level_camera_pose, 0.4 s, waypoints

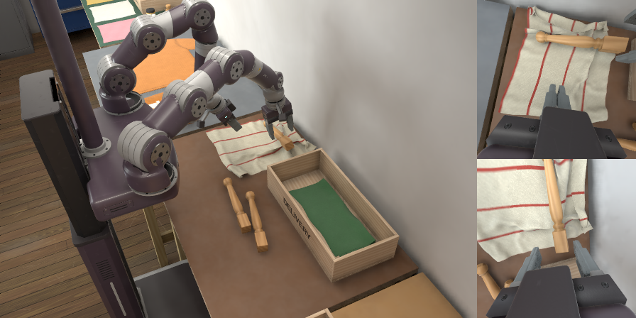R 91 1002 1273, 14 99 6, 92 -15 37, 65. L -70 1020 1338, 47 86 20, 38 1 -93, 6. Base. Camera 1923, -4 66 75, 100 6 0
R523751568514599506592485537065 L483755585547586520538501407006 B500500500

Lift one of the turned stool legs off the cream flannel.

R526756568517598506591482537065 L489765571549587509518500402000
